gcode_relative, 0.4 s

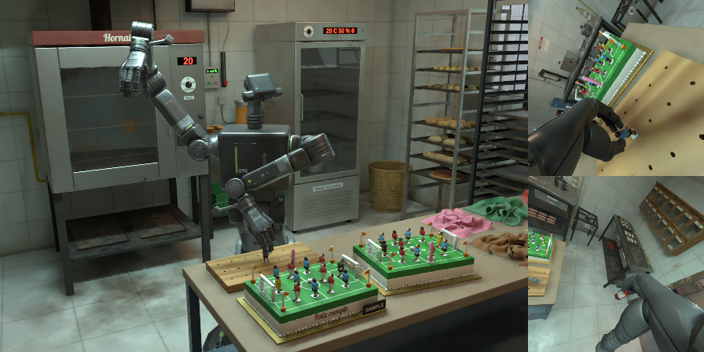R 377 -336 590, 0 0 -100, 100 0 0, 96, tips 15 -12 123, 21 106 124, 4 106 125, -13 107 122, -28 104 102. L 456 90 78, -19 28 -94, -83 -56 0, 16, tips 15 -30 124, 24 -61 126, 6 -62 126, -10 -40 66, -21 -39 59. Base. Camera 1995 283 756, -96 -12 -26, -12 99 -1

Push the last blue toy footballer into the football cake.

T2 G91 G1 X0.3 Y-0.2 Z-4.8 A0.0 B0.0 C0.0 S0.0
T2 M100 (thumb) 0.1 -4.3 0.0
T2 M100 (index) 0.1 5.8 0.3
T2 M100 (middle) 0.0 4.9 0.2
